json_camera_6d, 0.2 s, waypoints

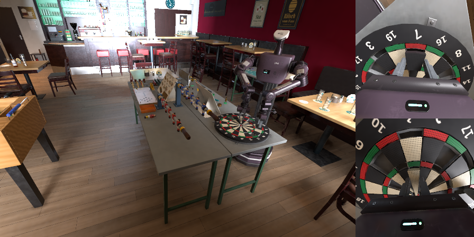R 613 -3 1614, -3 87 50, 96 17 -24, 23. L 738 57 1514, -3 87 49, -27 47 -84, 47. Base. Camera 852, 2 -87 -50
{"right": {"position": [0.613, -0.003, 1.614], "rotation": [0.291, -0.468, 0.834, 0.956, 0.166, -0.240], "gripper": 0.023}, "left": {"position": [0.738, 0.057, 1.514], "rotation": [0.961, 0.159, -0.225, -0.274, 0.469, -0.840], "gripper": 0.047}, "base": [0.000, 0.000, 0.000]}

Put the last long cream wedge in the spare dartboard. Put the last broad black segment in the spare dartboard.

{"right": {"position": [0.614, -0.003, 1.615], "rotation": [0.279, -0.468, 0.839, 0.960, 0.159, -0.230], "gripper": 0.000}, "left": {"position": [0.738, 0.058, 1.514], "rotation": [0.959, 0.163, -0.231, -0.282, 0.468, -0.837], "gripper": 0.037}, "base": [0.000, 0.000, 0.000]}
